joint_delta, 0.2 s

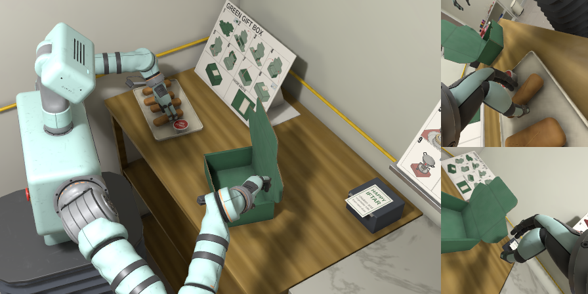R joints 29 70 -17 133 70 -57 44, 462 -192 236, 35 23 -91, 75 51 42, 40, tips 12 13 105, 18 66 105, 4 66 105. L joints -2 68 -1 95 123 -77 -60, 377 434 29, 16 4 -99, -27 96 0, 46, tips 13 -10 105, 18 -69 105, 3 -68 105. Torso joints 268. Base. Camera 65 -1131 1372, 22 69 -69, 95 -32 -2

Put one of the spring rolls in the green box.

R500500500500500500500499t500500500i500500500m500500500 L504490493491492502491501t500500500i500499500m500500500 B500500500
